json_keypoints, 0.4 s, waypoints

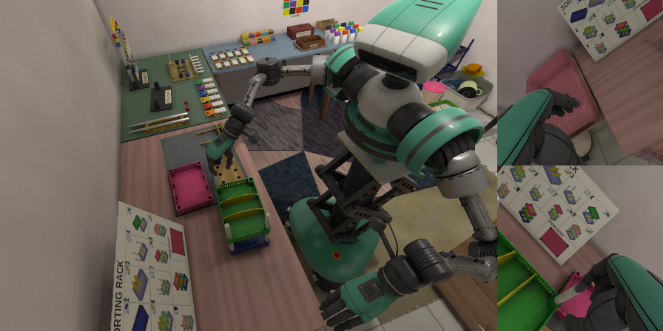R 585 -94 228, 3 1 -100, 98 18 3, 21, tips 15 22 125, 15 71 125, 6 44 72, -10 41 64, -21 39 59. L 424 419 236, 0 -1 -100, -100 1 0, 96, tips 15 12 123, 21 -106 124, 4 -106 125, -13 -107 122, -28 -104 102. Base. Camera 668 486 907, -20 -62 -76, -94 35 -4
{"right": {"points": [582.4, -94.9, 348.1, 565.3, -97.5, 227.6, 605.6, -90.3, 228.7], "thumb": [15.1, 21.5, 124.7], "index": [15.3, 71.2, 125.1], "middle": [6.5, 43.7, 72.2], "ring": [-10.0, 41.3, 64.5], "little": [-21.4, 39.4, 58.7]}, "left": {"points": [424.5, 419.8, 356.1, 366.3, 419.3, 236.2, 482.3, 418.5, 236.0], "thumb": [15.0, 12.0, 123.1], "index": [21.1, -105.7, 124.2], "middle": [4.0, -106.2, 125.3], "ring": [-12.5, -106.9, 121.5], "little": [-28.1, -104.4, 102.2]}, "base": [0.0, 0.0, 0.000]}

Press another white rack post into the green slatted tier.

{"right": {"points": [582.7, -97.0, 326.7, 562.9, -100.6, 206.6, 603.2, -93.4, 206.8], "thumb": [15.0, 21.6, 124.7], "index": [14.9, 72.4, 125.4], "middle": [6.5, 43.4, 74.5], "ring": [-10.0, 40.3, 65.5], "little": [-21.0, 39.4, 59.1]}, "left": {"points": [426.3, 419.3, 355.7, 367.9, 418.8, 235.9, 483.9, 418.1, 235.5]}, "base": [0.1, 0.1, 0.000]}
